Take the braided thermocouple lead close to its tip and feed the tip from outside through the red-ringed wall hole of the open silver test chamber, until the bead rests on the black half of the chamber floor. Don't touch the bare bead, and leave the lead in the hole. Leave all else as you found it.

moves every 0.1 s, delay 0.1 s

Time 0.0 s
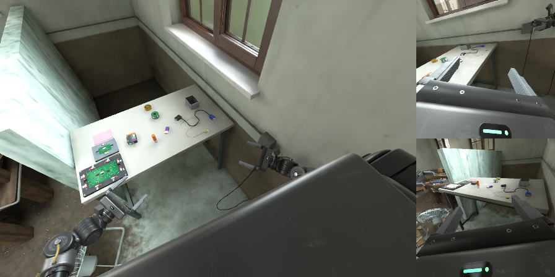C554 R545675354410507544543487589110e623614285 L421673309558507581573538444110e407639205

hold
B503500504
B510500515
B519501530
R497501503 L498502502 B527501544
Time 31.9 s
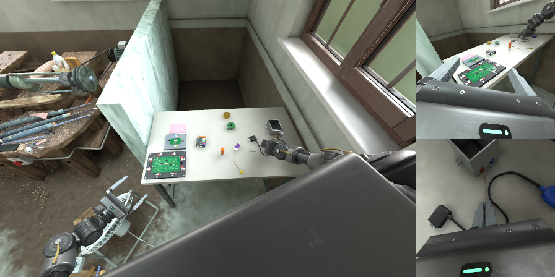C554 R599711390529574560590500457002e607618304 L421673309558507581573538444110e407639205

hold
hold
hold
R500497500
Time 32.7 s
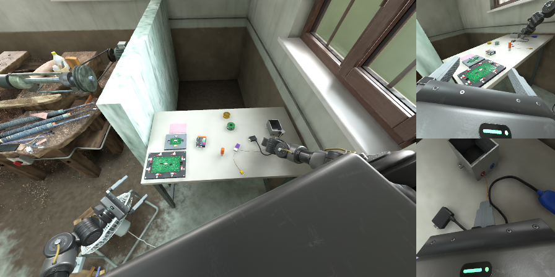C554 R601707391529574561590500457000e610616304 L421673309558507581573538444110e407639205

hold
hold
hold
hold
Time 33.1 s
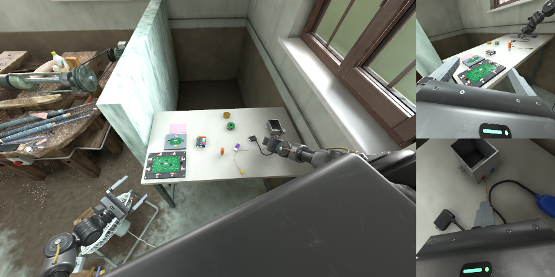C554 R601707392528574561591500458000e610616304 L421673309558507581573538444110e407639205

R504500505500499500500
R508501510500498500500
R509501513500498499500
R509502513501498499500
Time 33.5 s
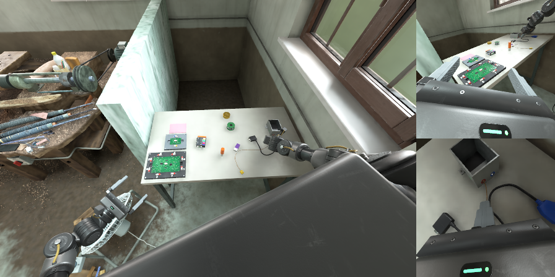C554 R603707395527573562591500459000e609616305 L421673309558507581573538444110e407639205

R508502513501498500500
R508501512501498500500
R506500510501498500500
R504501506
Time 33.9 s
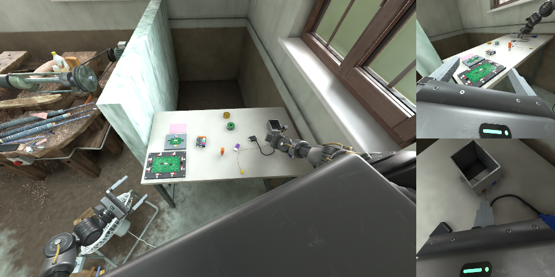C554 R606708400526572564593500462000e606616308 L421673309558507581573538444110e407639205

R502500504
hold
hold
R500500499
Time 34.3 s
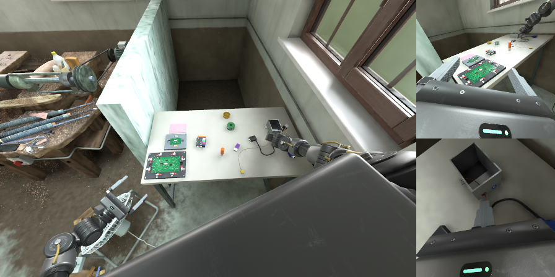C554 R607708401525572564593500463000e605616309 L421673309558507581573538444110e407639205

hold
hold
hold
hold
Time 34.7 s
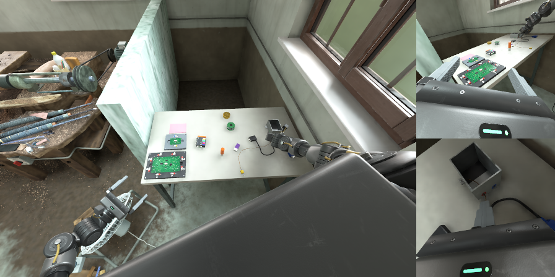C554 R607708401526572564593500463000e605616309 L421673309558507581573538444110e407639205

R499500501500505500500
R498501502500511500500
R496501502500513500500
R497500502500512500500
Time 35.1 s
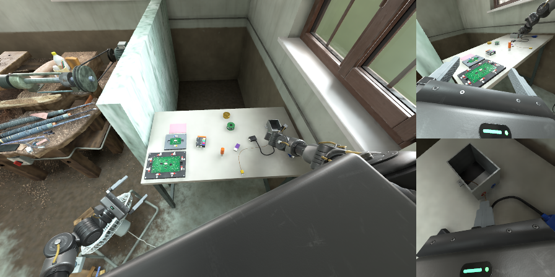C554 R607708402532572561589500454000e602617310 L421673309558507581573538444110e406639205

R498500501500507500500
R500500500
hold
hold
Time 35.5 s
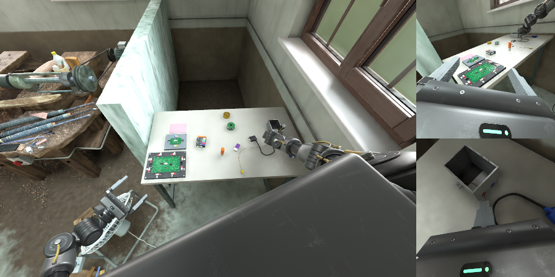C554 R606708402537572558584501446000e599619312 L421673309558507581573538444110e407639205

R500500500500500500516
hold
hold
hold
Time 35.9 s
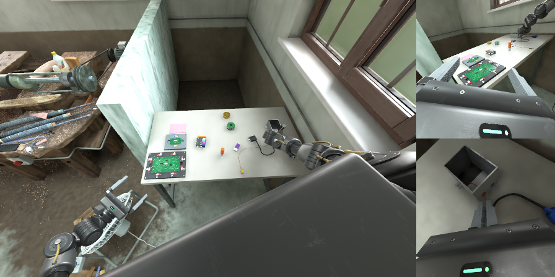C554 R606708402537572558584500446013e599619311 L421673309558507581573538444110e407639205

R500498499500500500514
R499491495
R499483491500500500540
R500471487500497500540
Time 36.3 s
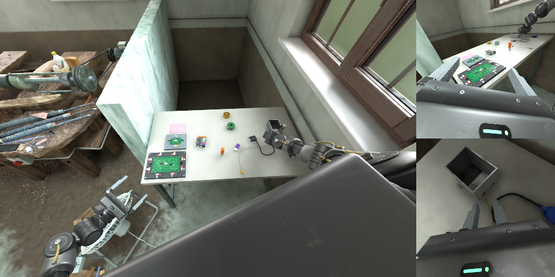C554 R606706401537572558584500446037e601618310 L421673309558507581573538444110e407639205

R501462486500493500540
R502457486500490500540
R502457488500488500537
R502465491500489500500
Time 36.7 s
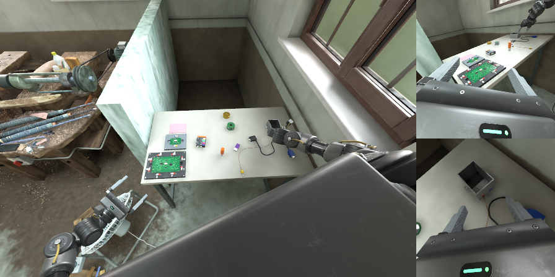C554 R606690395531572562590500455094e617609305 L421673309558507581573538444110e406639205

R501475493500492500500
R500487496500496500500
hold
R500500500
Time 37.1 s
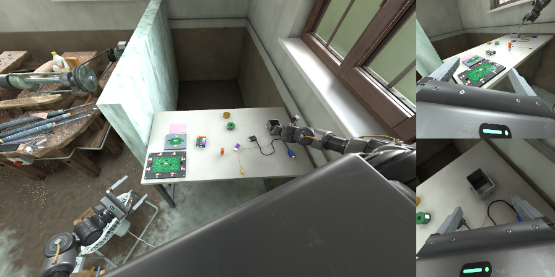C554 R606681393525572565593500464110e628599302 L421673309558507581573538444110e407639205

hold
hold
hold
hold
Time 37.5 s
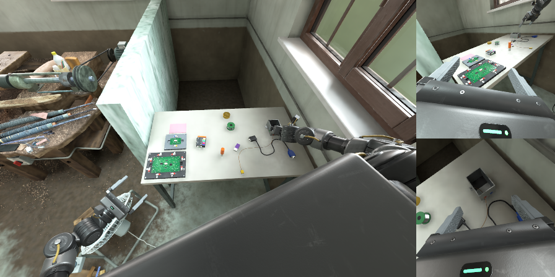C554 R606681393525572565593500464110e628599302 L421673309558507581573538444110e407639205

hold
hold
hold
hold
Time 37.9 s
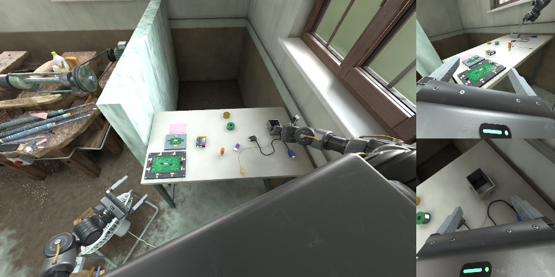C554 R607681393525572565593500464110e628599302 L421673309558507581573538444110e407639205

done
